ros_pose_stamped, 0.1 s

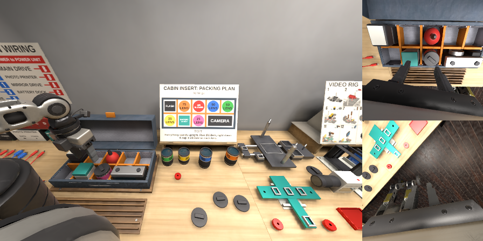R 330 -351 272, 0 0 -100, 0 -100 0, 22. L 183 495 147, 0 1 -100, 32 -95 -1, 61. Base. Head 31 34. Camera 115 46 508, 70 43 -57, 52 -85 0
right_pose: {position: {x: 0.3302, y: -0.3507, z: 0.2721}, orientation: {x: 1.000, y: -0.002, z: 0.000, w: 0.001}}
right_gripper: {position: 0.0223}
left_pose: {position: {x: 0.1830, y: 0.4951, z: 0.1475}, orientation: {x: -0.987, y: -0.160, z: -0.002, w: 0.003}}
left_gripper: {position: 0.0607}
base: {forward: 0.0000, left: 0.0000, turn_left: 0.000}
head: {pan: 0.548, tilt: 0.601}

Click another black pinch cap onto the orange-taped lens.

right_pose: {position: {x: 0.3305, y: -0.3505, z: 0.2717}, orientation: {x: 1.000, y: -0.002, z: 0.000, w: 0.001}}
left_pose: {position: {x: 0.2141, y: 0.4520, z: 0.1465}, orientation: {x: -0.996, y: -0.095, z: 0.002, w: 0.001}}
left_gripper: {position: 0.0277}
head: {pan: 0.546, tilt: 0.601}
